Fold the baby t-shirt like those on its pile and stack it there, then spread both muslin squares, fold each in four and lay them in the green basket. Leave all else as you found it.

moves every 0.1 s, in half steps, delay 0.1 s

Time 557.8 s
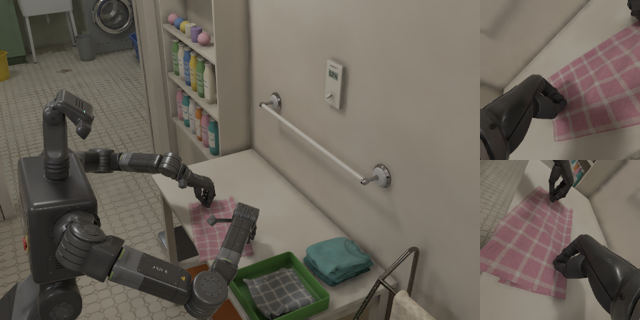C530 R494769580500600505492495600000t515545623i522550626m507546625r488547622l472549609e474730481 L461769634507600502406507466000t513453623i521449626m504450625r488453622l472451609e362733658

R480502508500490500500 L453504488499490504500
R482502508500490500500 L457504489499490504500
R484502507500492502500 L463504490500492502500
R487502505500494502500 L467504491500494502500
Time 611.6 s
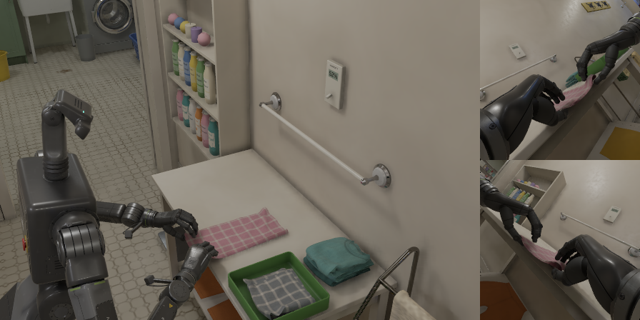C530 R465768560529562573523422557015t515532624i521561626m504563625r487559622l472564609e422755437 L452768587576562478441579517015t515468624i521438625m504438625r487440622l472438609e328761628

Rt500504500i500497500m500495500 Lt500497500i500504500m500504500
Li500504500
Rt500511497i500494498m500497499r500496500l500495500 Lt500499500i500501500r500503500l500503500
Rt502522491i499487495m500493497r500495500l500494500 Lt501491497i499505498m500503499r500505500l500505500
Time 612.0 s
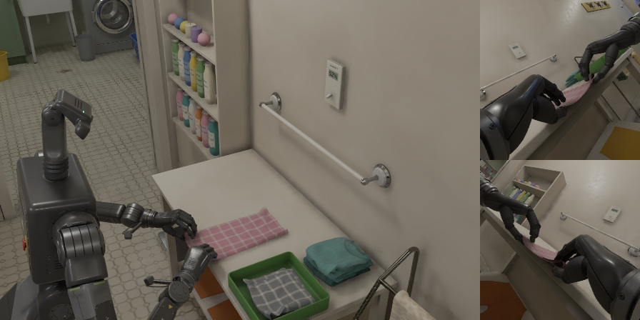C530 R465769560529562573523422557008t516535624i521558626m504558626r487557622l473560609e421755437 L452769587576562478441579517007t515465624i521442625m504443625r487443622l472441609e328760628

Rt503528486i499484493m500491496r500495500 Lt500496500i500505500m500505500r500505500l501505500
Rt503525488 L498498500i500503501r500506500l501506500
Ri499485494 Li500503500m500504500r500506500l500505500
Rt503525488l500499500 Lt500497500i500506499m500505500l500504500
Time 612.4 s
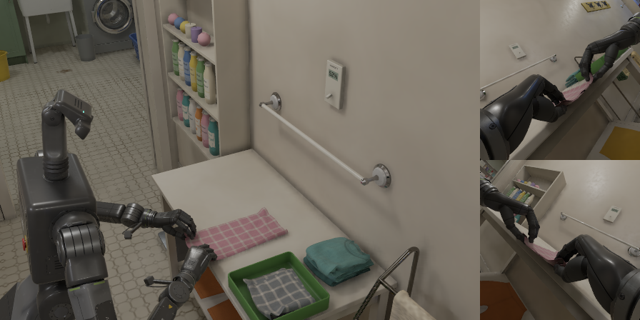C530 R465769560529562573523422557000t516540623i521555625m504556625r487552622l473554609e421755437 L452769587576562478441579517000t515461624i521446626m504446625r487448622l472447609e328760628

Rt503526488i498484494m501492497r500499500l500498500 Lt500495500m500505500
Li500506499m500506500
Rt503526487i499483493m501492496r500499500 Lt500491497m500503498
Rt503526487i501482492m500491496r500499500l500499500 Lt502478492i498513495m500507496
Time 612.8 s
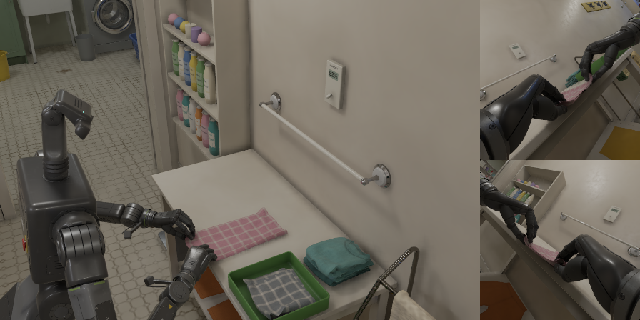C530 R465769560529562573523422557000t515541623i519556626m504556625r487551622l473552609e421755437 L452768587576562478441579517000t515463626i522447626m504450627r487453622l472451609e328760628

Lt503467485i498519492m501510494
Lt504464483i498520491
Rt503526487r500499500
hold
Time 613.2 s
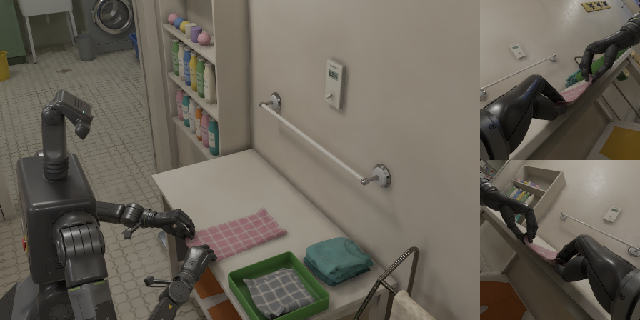C530 R465769560529562573523422557000t516541623i521556626m503555625r487550622l473551610e421755437 L452768587576562478441579517000t514462625i519448626m505451626r487453622l472451609e328760628

hold
hold
R502488500499500504500 L504490503497500504500
R505476503496500507500 L505476503496500507500
R513458507493500513500 L513458507493500513500
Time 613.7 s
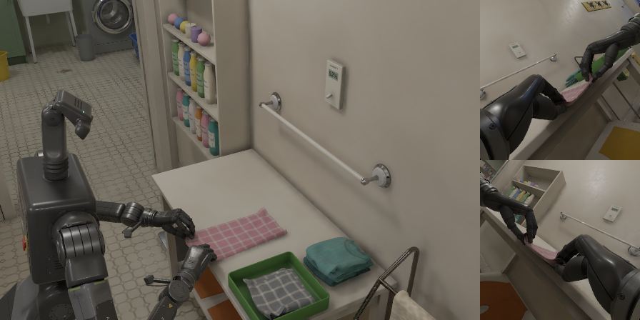C530 R466766560528563572525423558000t516541623i521556626m503555625r487549622l473551609e425754436 L452767587574563477439578516000t515461625i521448626m506451626r487453622l472451609e329760630

R522446511492500519500e604436493 L520446510490500518500
R530440514489500524500e618420500 L532438515489500524500
R534440515489500524500 L534440515489500524500
R523460509491500514500 L520460512493500515500
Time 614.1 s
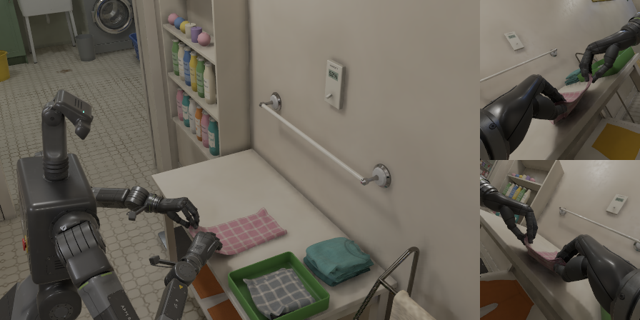C530 R470757562519571568535430563000t516541623i521556626m503555625r487549622l473551609e441743436 L457757589565571473429570511000t515461625i521447626m506450626r487453622l472451609e337756637

R507482504497500505500 L505482505t504466483m499511494
hold
hold
hold
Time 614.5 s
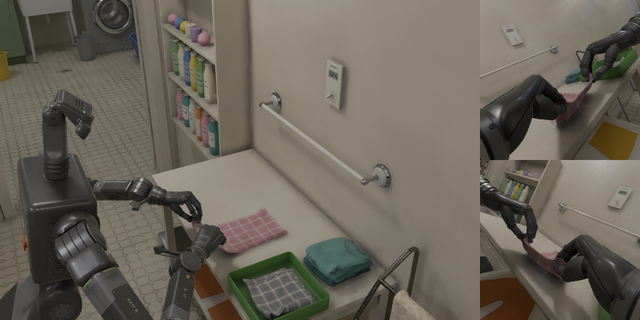C530 R472753563516573566538434564000t516541623i521556626m503555625r487549622l473551609e449737437 L458753590562573471426567510000t514461625i521447626m504451626r487453622l472451609e343753642

hold
hold
R498498498 L498498500
hold
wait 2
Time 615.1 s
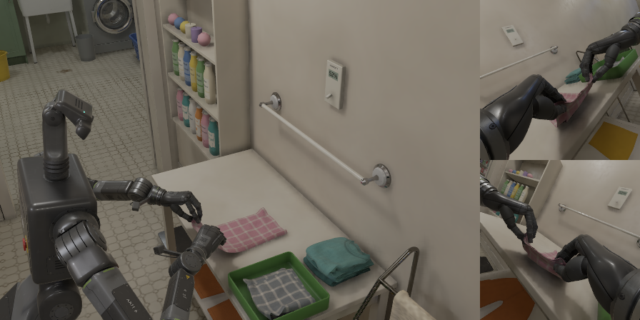C530 R472753562516573566538434564000t516541623i521556626m503555625r487549622l473551609e449737437 L458753590562573471426567510000t514461625i521447626m504451626r487453622l472451609e343753642

Ri499481492 L498500500
hold
R504492503498500502500 L504492503499500504500
R522468513493500513500l500499500e540466514 L522468511493500515500
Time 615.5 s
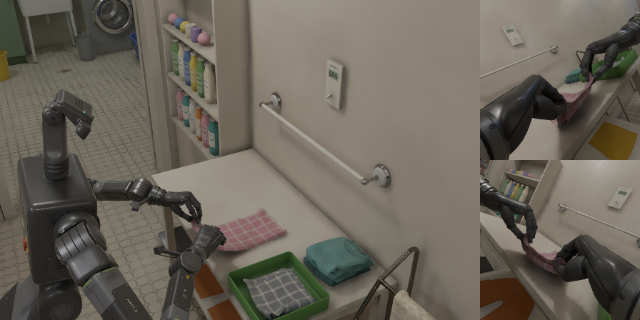C530 R472753562516573566538434564000t517542623i522556626m503554625r487549622l473551609e449737437 L458754590562573471426567510000t514461625i521447626m504451626r487453622l472451609e343754642

R543446521489500524500e568438528 L542446523489500524500
R555436528486498530500e578422537 L555436530486500530500
R557440528483500531500m501493497e573422540 L559440531486500530500
R559444531486500530500e562428546 L561444531486500528500
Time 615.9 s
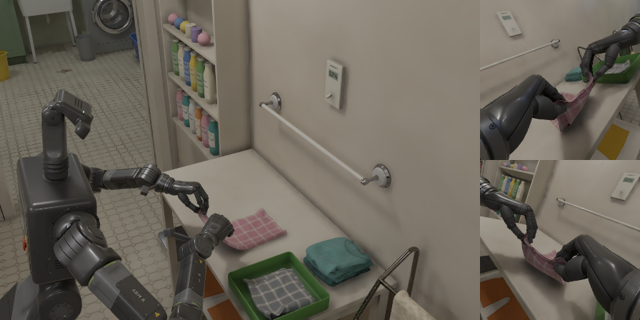C530 R479745566505579561547444569000t517542623i522556626m503553624r487549622l473550609e460726442 L465745594551579466417556506000t514461625i521447626m504451626r487453622l472451609e356746649

R561452531488500528500 L561452531488500528500
R563462531488500526500t502526487 L563462531488500526500
R565474532486500526500 L565474532487500524500
R565490532489500524500r500499500 L563490531487500524500
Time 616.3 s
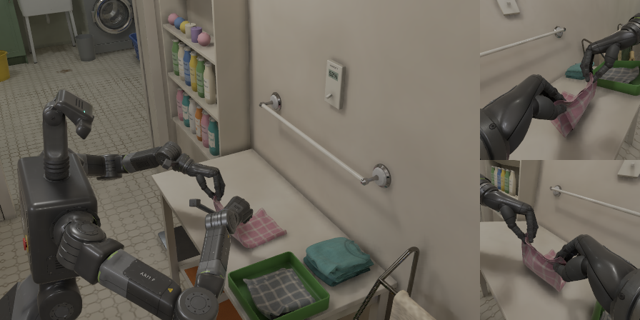C530 R491736572488584553556462573000t517542623i522556626m503552625r487549622l473550609e472713452 L478736600534584458408538501000t515460625i521447626m504450626r487453622l472451609e374736652

R563506533489500522500 L561506531489500522500
R557522530492500519500 L559522531492498519500
R555530528492500517500 L557532530492498517500
R554540525493500515500 L554540527493500515500
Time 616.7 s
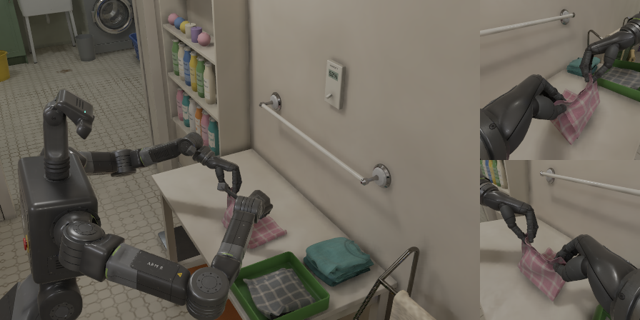C530 R504737579474585546561477576000t518542623i522556626m503552624r487548622l473550609e477711464 L490737606521585451403523499000t515460625i521447627m504450626r487453622l472451609e386731650

R550544527493500513500 L550544525494500511500
R548548524494502511500 L548546524496498509500
R545546522496502507500 L544546523496498509500
R543546521496502507500 L543546521496500507500
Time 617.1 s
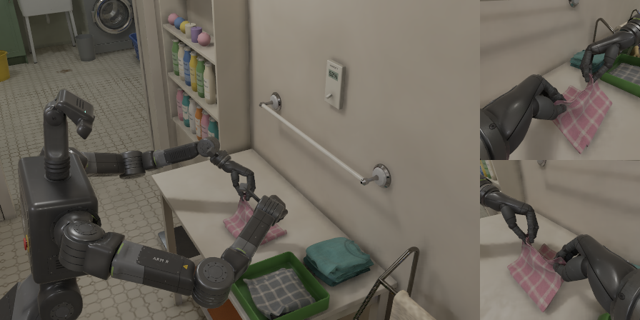C530 R516748585465584541563489577000t518542623i522556626m503552624r487548622l473550609e479716480 L503748612512584447401512498000t515460625i521446627m504450627r487453622l472451609e398730642

R539544520496500507500 L539542520499500506500
R535536518 L533538517499500504500
R526530514 L526530514
R513516507 L513516507
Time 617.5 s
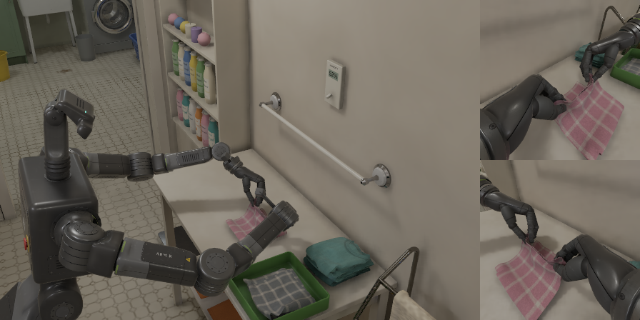C530 R523756589461583540563493577000t518542623i522556626m503552624r487548622l473550609e478718490 L510756616508583445400508498000t515460625i521446627m504450627r487453622l472451609e405728637

hold
hold
hold
hold
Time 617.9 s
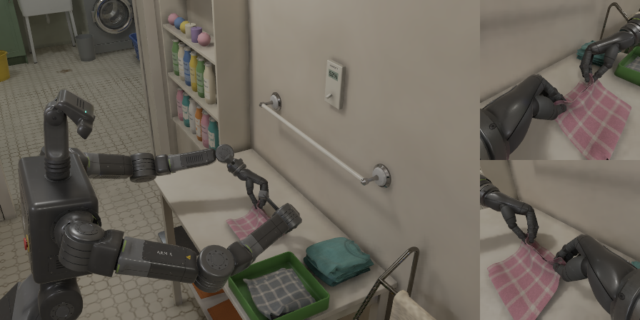C530 R525758590461583540563492577000t518542623i522556626m503552624r487548622l473550609e478719493 L512758617508583445400508498000t515460625i521446627m504450627r487453622l472451609e407728635

hold
hold
R496496497 L498496500
hold
hold
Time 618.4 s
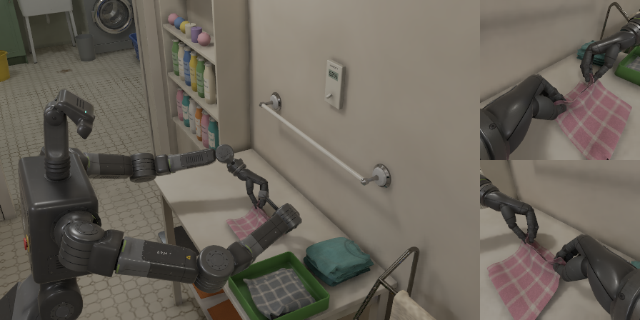C530 R525758589461583540563492577000t518542623i522556626m503552624r487548622l473550609e478719492 L512758617508583445400508498000t515460625i521446627m504450627r487453622l472451609e407728635

hold
R505506505 L503506505
R512516511 L510514510
R512520513 L514518513
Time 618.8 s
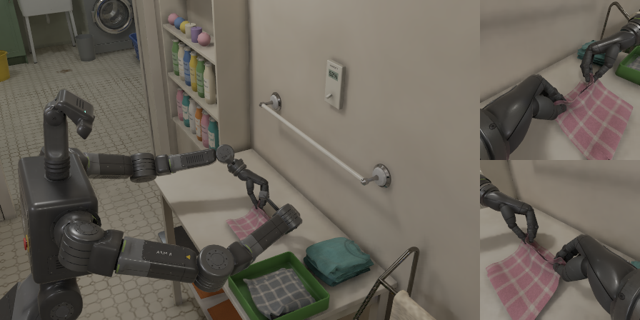C530 R526760590461583540563492577000t518542623i522556626m503552624r487548622l473550609e478719493 L513759618508583445400508498000t515460625i521446627m504450627r487453622l472451609e407728635

R510516510 L510514510m501511494
R505508505t500518492i498486494m501497498r500503500l500502500 L505510507t503476489i499516493m501506495r500497500l500498500
R502502502t499505499i498494498m501501500r500507500l499507500 L502504502t501488496i500508497m501502497r500496500l500496500
R502498500t498490501i499505499m500509500r500512500l500509500 L502500500t500504499i500496499m500492499r501493500l500491500
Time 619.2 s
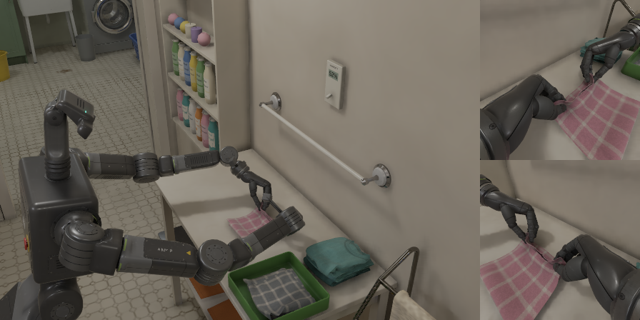C530 R528763592461583540563493577000t517542623i522556626m504553625r487550622l473551609e477720499 L515763620508583445400508498000t515459624i521446627m504449626r487451622l472450609e410726632

R502498502t498493502i499501500m500505501r500507500l500505500 L502498500t500501500i500501499m500498499r500495500l500495500
R504496503501502496500t498488502i500507500m500510501r500508500l500506500 L504496503503498496500t499507500i500496498m500494499r500493500l499493500
R505496503504500493500t499491500i500507500r500508500l500507500 L504496503504498493500t500511501i500490499m500490500r500490500l499490500
R507496504504500489500t500494500l500507500 L507496504504500489500t500510500i500490500r500489500l499490500
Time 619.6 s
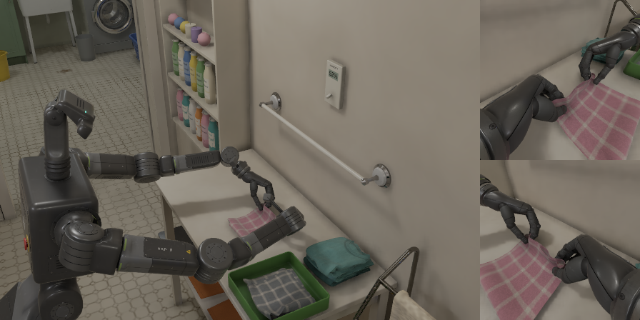C530 R530763593463584541563490577018t515530625i521563625m504564626r487563622l472562609e476720501 L516763620510584446401510497010t515466624i521441625m504440625r488441622l472439609e411726631

R509498506507500487500l500506500 L511498506507500487500l501493500
R511496506507500485500 L511496506507500485500
R513496507508500483500 L511496506508500483500
R513492507508500481500 L511494506508500483500
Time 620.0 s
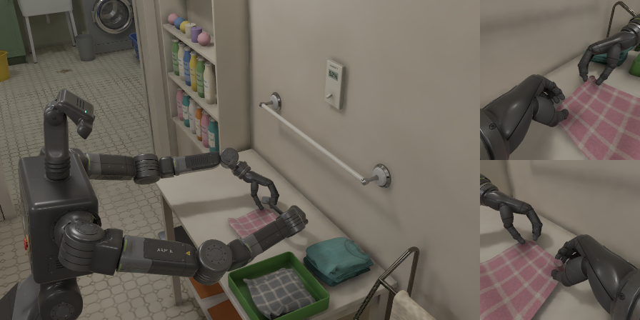C530 R533763594471585544562482576023t515528625i521565625m504565626r487566622l472568609e476721501 L519763622518585450402519498022t515471624i521435625m504435625r487434622l472432609e411726631

R511492506510500484500e500504500 L511492504510500484500
R511488504507502485500e500502498 L511486504508500483500
R510482502507502487500e500500498 L509482504507500487500
R500470502504500491500 L502470500504500493500
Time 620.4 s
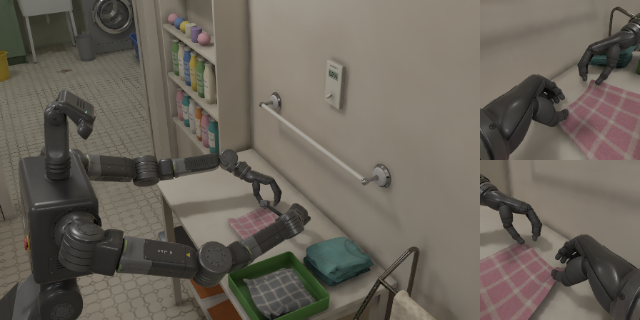C530 R536762596481585549560470575023t515528625i521565625m504565626r487566622l472568609e476722500 L522761624527585454405530500022t515472624i521435625m504435625r487434622l473432609e411728630

R491460496 L493460494
R480454488500500502500 L478454489498500502500e482494527
R468452479496500507500 L465454481497500505500e472496535
R453460470496500511500 L453460470496500511500e466504536
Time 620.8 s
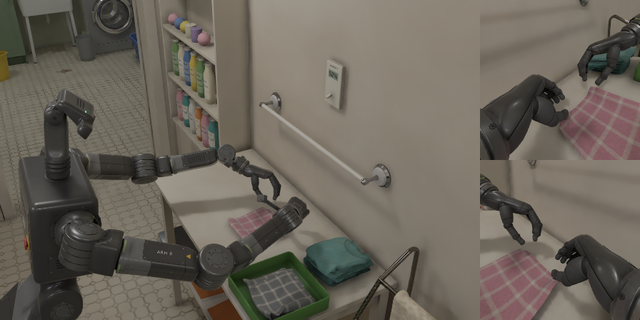C530 R534754595482585550559469574023t515528625i521565625m504565626r487566622l472568609e477720495 L521754622528585455405531500022t515472624i521435625m504435625r487434622l473432609e408728633

R446470466495500513500 L446472464495500513500e467510532
R462484476 L462486476e478508518
R484490490 L484492490
hold
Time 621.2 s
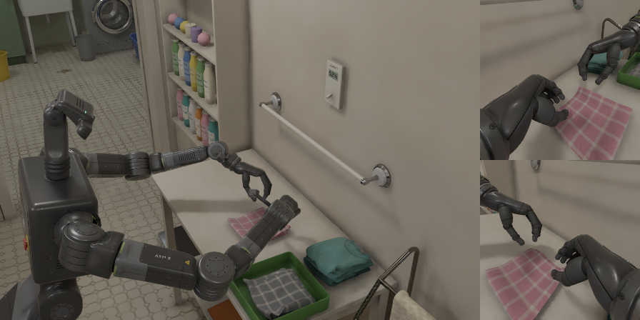C530 R526749589477585548561475575023t515528625i521565625m504565626r487566622l472568609e479717484 L512749616523585453403525499022t515472624i521435625m504435625r487434622l473432609e401729640

hold
L500498500498500500500
L498496500
hold
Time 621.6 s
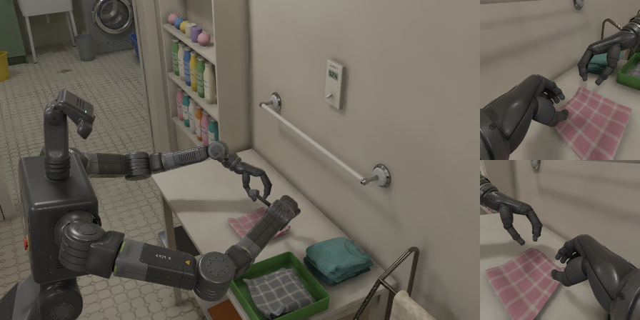C530 R526749589476585547561475575023t515528625i521565625m504565626r487566622l472568609e479717483 L512749617523585452403525499022t515472624i521435625m504435625r487434622l473432609e401729640

hold
R481498494493496494500t500499500i500502500m500502500r500502500l500502500 L482498490510504502500t500502500i500498500m500498500r500498500l500498500
R464498488486494489500 L467498481518506504500t500503500i500497500m500497500
R456498485483494484500t500497500i500503500m500504500r500503500l500504500 L458498477522506504500t500504500i500497500m500496500r500497500l500497500
R456500485483494484500t500498500i500501500m500502500r500501500l500502500 L458502475522506504500m500498500
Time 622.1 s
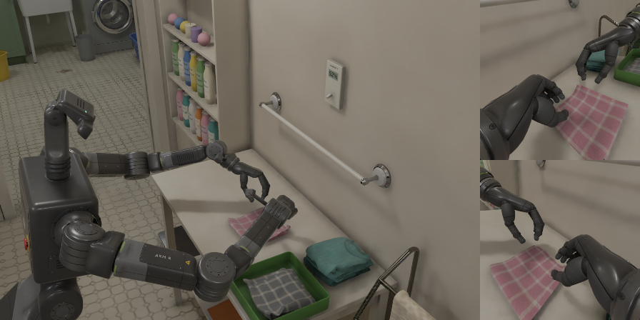C530 R523749588478588543558476578025t515527625i521567625m504567626r487568622l472569609e479715481 L509749615521588457403524502025t515473624i521433625m504433625r487432622l472431609e399729642

R458502487482492486500t500496500i500504500m500504500r500504500l500504500 L462504476522508504500t500504500i500497500m500497500r500496500l500496500
R458506487482492486500t500498500i500502500m500501500r500502500l500501500 L462506476522508504500
R458510487482492486500t500496500i500504500m500503500r500504500l500503500 L462508476522508504500t500503500i500497500m500497500r500497500l500497500
R457512489484494487500t500498500i500501500m500501500r500501500l501501500 L463512474520506504500i500497500r500498500l500498500
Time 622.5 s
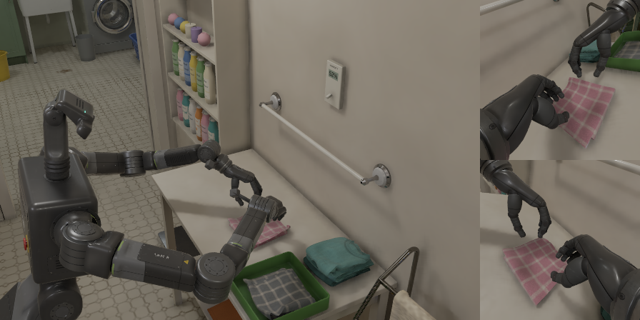C530 R513751584488595529551481584032t515524625i521570625m504570626r487571622l472573609e479711476 L500751610516595472403519511033t515478624i521429625m504429625r487428622l472426609e395729645

R457518491486494489500t500496500i500503500m500503500r500503500l501503500 L463518474518506504500t500502500i500497500m500497500r500498500l500497500
R459524490486494489500t500498500i500501500r500501500l500502500e501494496 L464524474518506504500t500502500r500498500
R459528491486494489500t500497500i500503500m500503500r500503500l500503500e500496498 L464530474518506504500t500503500i500498500m500498500r500498500l500498500
R461528492488494489500 L466528475516506503500
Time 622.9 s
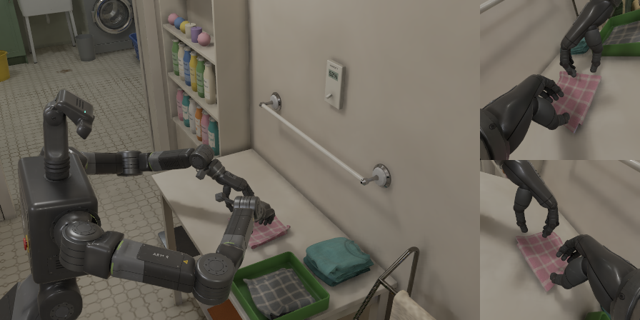C530 R505756582495598519546485588038t515520625i521573625m504573626r487574622l473576610e480710474 L493755605512598485403515518039t515480624i521426625m504426625r487426622l472423609e392730646

R473518494491496492500 L477518483510504502500m500499500l500499500
R488506498 L491506492
hold
hold
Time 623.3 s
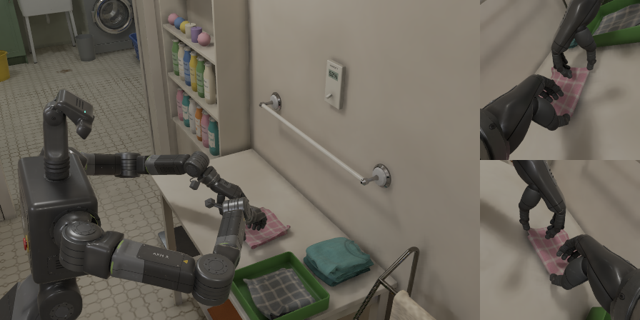C530 R501759581500599514543488589042t515519625i521575625m504575626r487576622l473577610e479711474 L489759603511599491403513521042t515482624i521425625m504425626r487425622l472422609e391731646

hold
R500512498 L499512496
R503528496 L499526494
R501536496 L499536496e497510495
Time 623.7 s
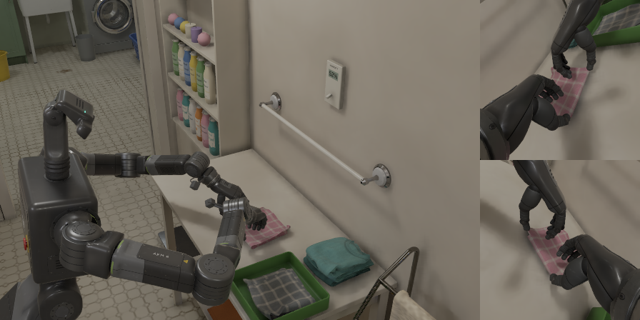C530 R501760581499599514543488589042t515519625i521575625m504575626r487576622l473577610e479711474 L489760602511599490403513521042t515482624i521425625m504425626r487425622l472422609e391732646

R498532498 L498532500
R498524500500500500500 L498524502
R498516500t500502500i500498500m500498500r501497500l500499500 L498516500t500497500i500502500m500503500r500502500l500502500
R500506500502500498500t501506499m500498499l500498500 L500506500500500498500t501496500i500503500m500502500r500506500l500506500
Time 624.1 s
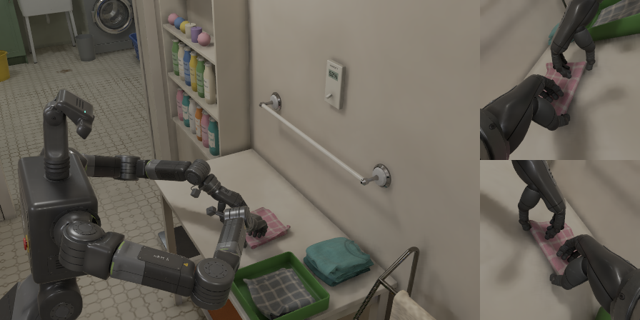C530 R502767580499599514543488589042t515519625i521575625m504575626r487576622l473577610e478714474 L489767602511599490403513521042t515482624i521425625m504425626r487425622l472422609e390734645

R502500498507500497500t500503500m500497500l500499500 L500500500499500494500t500498500m500502500r500503500l500501500
R502498498507500497500t500503500i500499500m500499500r500495500l500495500 L500498502500500492500t500499500r500504500l500504500
R502498500507500495500t500509498i500495499m500497499r500495500l500494500 L502498502498500491500t501491499i500505499m500503499r500504500l500505500
R502498502507500495500t501519495i500489498m500494498r500495500l500494500 L504500503498500491500t501482496i499509498m500506498
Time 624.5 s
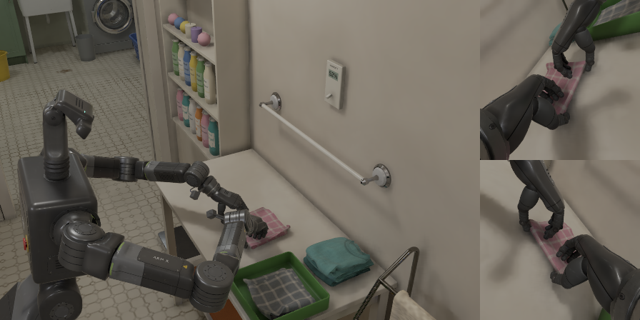C530 R502768580500598517543484589035t515523624i521573625m504572625r488571622l473573610e478716473 L490768602515598490404517521036t515479624i521428625m504427625r487430622l472427609e389735645

R502498500509500496500t502520494i500489497m500493498l500496500 L502500502498500491500t501480495i499511498m500507498r500503500l500503500
R502496500507500497500t502523492i499487497m500492498r500497500l500497500 L500498502500500492500t502477492i499513497m500508498r500503500l500503500
R502498500507500497500i499490498m500493499r500496500l500496500 L500496502500500492500t502482493i500512497m500508499r500504500l500504500
R502498500507500495500t501511496i500491498m500494499r500496500l500496500 L502496502497500493500t501487495i500510497m500507499r500505500l501505500
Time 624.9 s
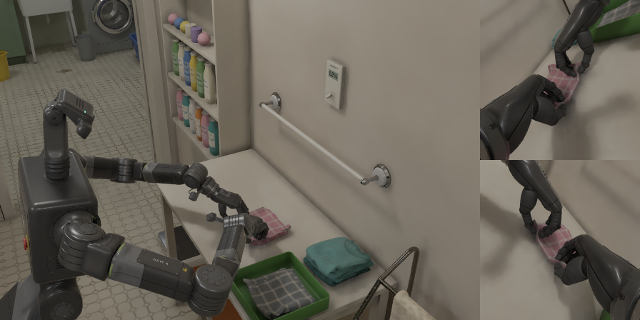C530 R503768581503598522543479588004t517544618i521561623m504565623r488567622l472568610e477717472 L491768603520597489405522520005t517457619i520440623m504435623r487434622l472432609e387737646

R502500498507500495500t501510496i500489497m500494499r500495500l500495500 L502498502497500493500i500511497m500506499r500505500l501505500
R502498500507500497500t501512495m501493498r500496500l500496500 L502500502500500492500t501488495i500512496m500506498r500504500l500504500
R502500500507500497500i499488496r500496500l500496500 L502500502500500492500t501487495i499513496m501507499r500504500l500504500
R502500500507500495500t502513494i499487496m500493498 L502500502497500493500t501487494i499513496
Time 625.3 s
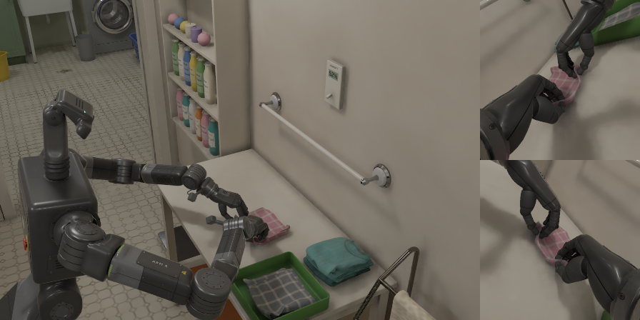C530 R504768581505596527542474587000t517546619i521561624m504562624r488561622l472563610e476719470 L492768603525596488406527520000t517454619i521440624m504439624r487440622l473438609e385738646

R502500500507500495500r500497499l500498500 L502500502498500491500t501486494i499514496m500507498r500503500l500503500
R504500499507500497500t501514494i500486496m500492498l500498500 L502502502500500492500t501485493i500515495m500508497r500503500l500503500
R502500498507500497500t502515493i500486495r500497499 L500500502499500494500t501484493
Ri499485495m501492497l500498500 L500500502499500496500t501483492i499516494m501508497r500502500l500502500
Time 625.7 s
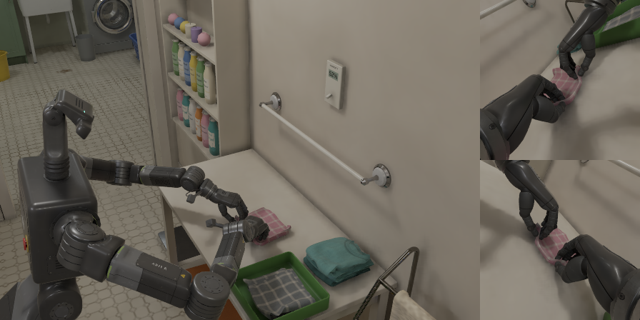C530 R505768582507595532541468585000t517546619i521560625m504560625r488558622l472560610e475721469 L492768603530594486408533520000t517455620i521441625m504441625r487444622l472442610e384739645

R500498500t501516492r500497500 Lm500509497r500502500l500502500
Lt501483492
Rt501517492i499484494m500491497l500499500 Lt501482491i499517493m500509496r500502500
Li499517494l500501500
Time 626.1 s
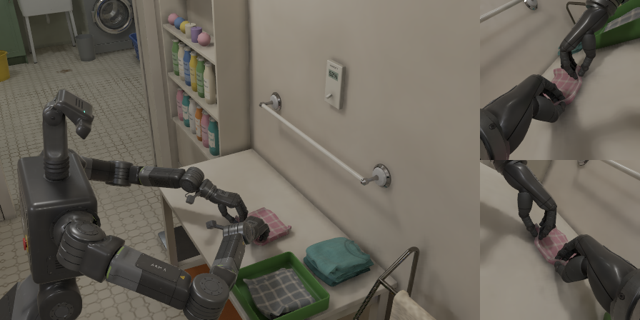C530 R505768582508594533541466585000t517546620i520560625m504559625r488556622l472557610e475721469 L492768603532594486408535520000t517455620i520441625m504442625r487447622l472445610e383740645

Lm501509496
Rt501518492i500483494m501491496r500498500l500499500
Lt502481491i500518493l500501500
Lm501509496r500501500
Rt501519491i498482493m500490496r500497499l501499500 L498498500i499518493
R500492500 L500492500t501480490m500510495
R502484500l500499500 L502484500l500501500
R504476503t501519490i499481493l500499500 L506476501
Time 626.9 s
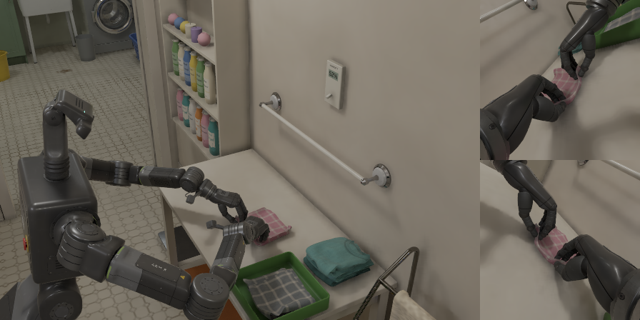C530 R505768582508594533541466585000t518547621i521561626m504559626r487554622l473556610e475721469 L493767604532594486408534520000t518455621i522441626m504442626r487448622l472446610e383740646

R504474503m501490495 L505472503
R502472502 L505470503
R502468500m501490495r500498500l500499500e508480502 L505468503
R505464503498500500500t501520490e509474504 L508464502502500502500
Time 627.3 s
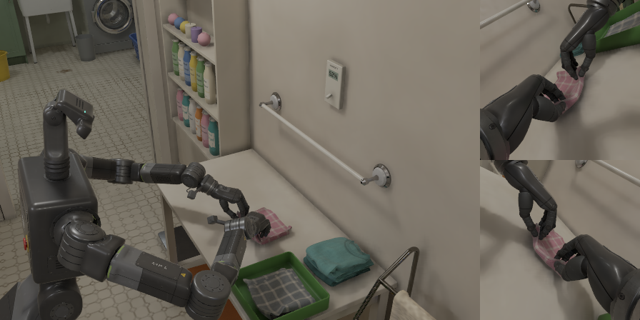C530 R506763582508594533541466585000t518546621i522561626m504559626r487554622l472555610e476719469 L494763604532594486408534520000t517455621i522441626m503442626r487448622l472447610e385738646

R507462504496500501500e510472510 L508462502501500504500
R507458506495500503500e510470512 L509458504501500506500
R507456506495500503500 L509456506501500506500
R509452506493500503500 L511450506501500504500
